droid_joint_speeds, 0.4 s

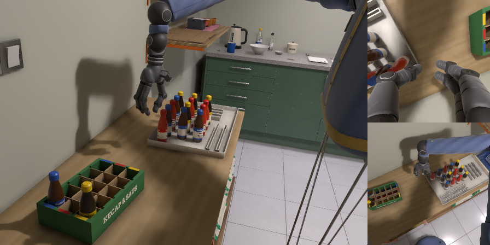R joints 95 43 -112 102 -65 0 83, 765 -243 196, 3 8 -100, 41 91 9, 30, tips 0 -27 176, 15 26 178, -15 26 178. Torso joints 925. Base. Camera 288 879 663, 26 -88 -39, -95 -31 7

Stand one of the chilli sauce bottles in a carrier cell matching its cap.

[0.03, 0.31, -0.06, 0.02, 0.02, 0.00, -0.15, 0.80, 0.000, 0.000, 0.000, 0.000, 0.000, 0.000, 0.000, 0.000, 0.000, 0.005, 0.000, 0.000, 0.000]
